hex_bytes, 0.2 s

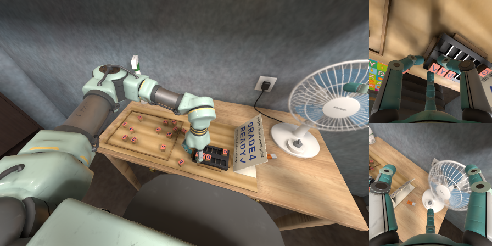R 419 158 239, -11 41 91, 99 15 6, 142, tips 0 -82 147, 71 41 147, -71 41 147. L 47 499 294, 0 100 0, 74 0 67, 33, tips 0 25 147, 21 -12 146, -22 -12 147. Base. Head 16 47. Camera 546, 0 73 68, 100 0 0

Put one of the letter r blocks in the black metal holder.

8008008008008008000008008008008008008008008008008AA7E675F805801782C30800800800800800800800800800800800800800800
